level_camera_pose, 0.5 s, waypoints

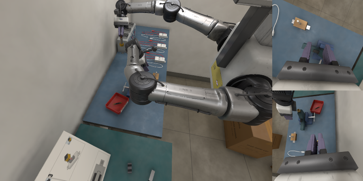R -89 424 831, -3 67 -74, -100 0 4, 7. L 82 539 624, 49 87 -1, -1 0 -100, 36. Base. Camera 735, 3 78 62, 100 -3 0
R478606458497567426400500504007 L520635406549587499499500400036 B500500500

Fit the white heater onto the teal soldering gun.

R478606458497567426400500504000 L546655430572568487482500402036
